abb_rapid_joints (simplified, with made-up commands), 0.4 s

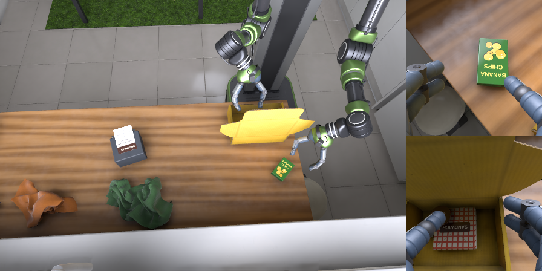R joints 34 -15 138 60 -103 61, 447 -280 195, 73 3 -68, 5 -100 0, 68, tips 0 -43 146, 12 42 147, -12 42 147. L joints -16 22 78 51 -87 48, 641 -72 84, 50 -44 -75, -71 -71 -5, 69, tips 0 44 145, 12 -42 147, -12 -42 147. Torso joints 586. Base. Camera 935 -494 1040, -40 3 -92, 6 100 1
T_ROB_R: MoveAbsJ [33.6,-15.1,137.7,60.5,-102.9,61.4], v10, fine, tool0;
T_ROB_R: g_MoveTo 67.9;
T_ROB_R: Set_thumb [0.0,-42.9,145.7];
T_ROB_R: Set_index [11.5,41.6,146.9];
T_ROB_R: Set_middle [-11.5,42.5,146.9];
T_ROB_L: MoveAbsJ [-16.1,21.9,77.9,51.4,-87.5,47.9], v10, fine, tool0;
T_ROB_L: g_MoveTo 69.3;
T_ROB_L: Set_thumb [0.0,44.0,145.2];
T_ROB_L: Set_index [11.5,-42.4,146.5];
T_ROB_L: Set_middle [-11.5,-42.4,146.5];
Set_torso [586.4];
Set_base [0.0,0.0,0.0];

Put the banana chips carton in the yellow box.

T_ROB_R: MoveAbsJ [33.7,-15.2,137.8,60.5,-103.0,61.3], v10, fine, tool0;
T_ROB_R: g_MoveTo 68.3;
T_ROB_R: Set_thumb [0.0,-43.7,145.7];
T_ROB_R: Set_index [11.5,41.9,146.9];
T_ROB_R: Set_middle [-11.5,42.2,146.9];
T_ROB_L: MoveAbsJ [-21.5,30.0,64.6,49.5,-84.3,47.5], v200, fine, tool0;
T_ROB_L: g_MoveTo 69.8;
T_ROB_L: Set_thumb [0.0,44.2,145.2];
T_ROB_L: Set_index [11.5,-42.8,146.5];
T_ROB_L: Set_middle [-11.5,-42.8,146.5];
Set_base [0.0,-0.1,0.0];
